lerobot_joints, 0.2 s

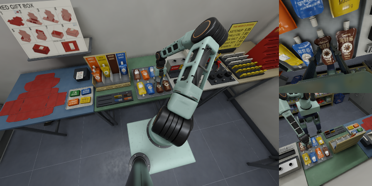R joints 42 62 34 95 -45 55 -165, 449 -156 33, -27 0 -96, 0 -100 0, 37. Torso joints 438. Base. Camera -15 121 757, 49 -10 -87, -20 -98 0
{"j1.pos": 42.5, "j2.pos": 61.9, "j3.pos": 34.4, "j4.pos": 95.2, "j5.pos": -44.8, "j6.pos": 54.7, "j7.pos": -165.4, "grip.pos": 27, "t1.pos": 437.9, "forward.pos": 0.0, "left.pos": 0.0, "turn_left.pos": 0.0}

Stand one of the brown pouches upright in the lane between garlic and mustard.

{"j1.pos": 44.7, "j2.pos": 58.2, "j3.pos": 34.4, "j4.pos": 101.5, "j5.pos": -46.9, "j6.pos": 47.5, "j7.pos": -163.3, "grip.pos": 26, "t1.pos": 438.0, "forward.pos": 0.0, "left.pos": 0.1, "turn_left.pos": 0.0}
